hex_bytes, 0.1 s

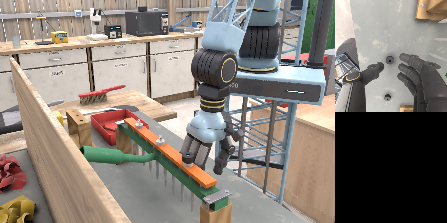R 105 432 683, -1 100 -1, -85 -1 -53, 37, tips 0 -31 175, 30 30 178, 0 30 178, -30 30 178. Camera 495, 0 36 93, 100 1 0

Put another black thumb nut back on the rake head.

80E7EA8517FF7FE88FC07800800800800800800800800800800800800
